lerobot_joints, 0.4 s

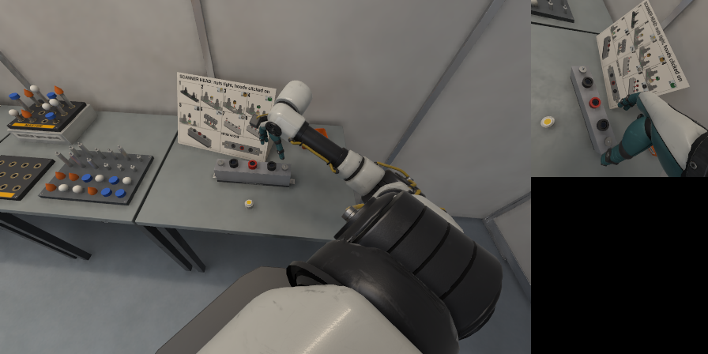R joints 4 49 117 40 -88 29, 421 -412 1018, -18 2 -98, 97 -17 -18, 94, tips 15 -8 124, 24 99 125, 6 102 125, -10 40 66, -22 39 60. Torso joints 445. Base. Head -41 53. Camera 47 -55 1539, 45 -40 -80, -66 -75 0
{"j1.pos": 4.5, "j2.pos": 49.3, "j3.pos": 116.5, "j4.pos": 39.8, "j5.pos": -88.2, "j6.pos": 28.6, "grip.pos": 98, "thumb_x.pos": 15.2, "thumb_y.pos": -8.4, "thumb_z.pos": 123.9, "index_x.pos": 24.0, "index_y.pos": 99.0, "index_z.pos": 125.5, "middle_x.pos": 6.1, "middle_y.pos": 102.0, "middle_z.pos": 125.3, "ring_x.pos": -9.7, "ring_y.pos": 40.0, "ring_z.pos": 66.0, "little_x.pos": -21.6, "little_y.pos": 39.3, "little_z.pos": 60.0, "t1.pos": 444.8, "forward.pos": 0.0, "left.pos": 0.0, "turn_left.pos": 0.0, "pan.pos": -41.2, "tilt.pos": 52.8}

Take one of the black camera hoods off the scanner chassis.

{"j1.pos": 7.8, "j2.pos": 28.7, "j3.pos": 111.7, "j4.pos": 4.5, "j5.pos": -97.7, "j6.pos": 46.7, "grip.pos": 56, "thumb_x.pos": 15.1, "thumb_y.pos": 13.7, "thumb_z.pos": 124.4, "index_x.pos": 24.0, "index_y.pos": 77.9, "index_z.pos": 125.3, "middle_x.pos": 6.1, "middle_y.pos": 81.6, "middle_z.pos": 125.3, "ring_x.pos": -9.7, "ring_y.pos": 40.0, "ring_z.pos": 66.5, "little_x.pos": -21.4, "little_y.pos": 39.3, "little_z.pos": 59.9, "t1.pos": 444.7, "forward.pos": 0.0, "left.pos": -0.2, "turn_left.pos": 0.0, "pan.pos": -41.2, "tilt.pos": 52.7}
